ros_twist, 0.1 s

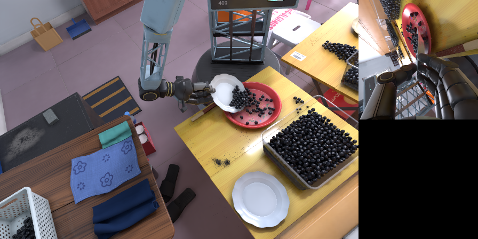R 462 -88 116, -38 78 -50, -6 -56 -83, 0, tips 0 -15 176, 30 6 177, 0 9 178, -30 7 177. Camera 1063 55 896, -48 -27 -84, -22 96 -18

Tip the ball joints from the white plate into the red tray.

twist: {linear: {x: 0.003, y: 0.008, z: 0.013}, angular: {x: -0.16, y: 0.00, z: 0.00}}
gripper: {position: 0.000}
thumb: {thumb_x: 0.000, thumb_y: 0.000, thumb_z: 0.000}
index: {index_x: 0.000, index_y: 0.000, index_z: 0.000}
middle: {middle_x: 0.000, middle_y: 0.000, middle_z: 0.000}
ring: {ring_x: 0.000, ring_y: 0.000, ring_z: 0.000}
